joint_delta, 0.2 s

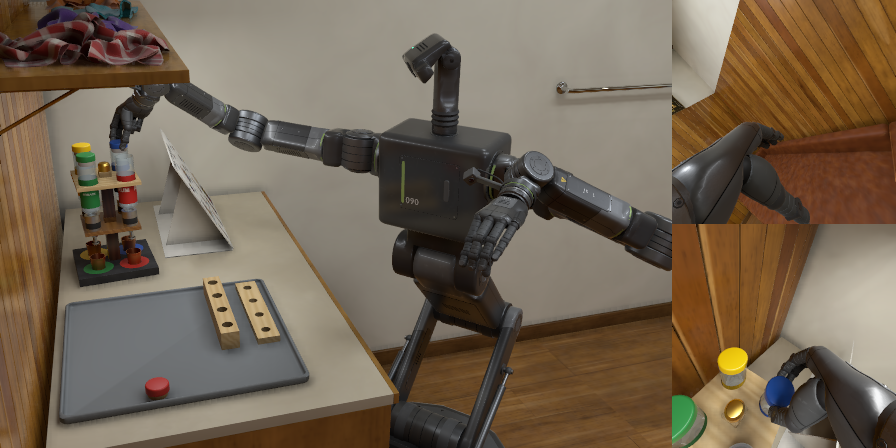R joints 99 82 -57 68 34 -106 84, 346 -773 1149, 30 -13 -94, -42 -91 -1, 38, tips 15 19 125, 23 72 125, 6 72 125, -10 43 56, -22 42 51. L joints 76 70 -45 128 49 -75 53, 496 288 1136, 50 0 -87, -87 0 -50, 96, tips 15 12 123, 21 -106 124, 4 -106 125, -13 -107 122, -28 -104 102. Torso joints 265. Base. Camera 1565 672 1665, -78 -49 -38, -54 84 1

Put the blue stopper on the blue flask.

R498503500504505503499501t500499500i500501500m500501500r500499500l500500500 B500500500
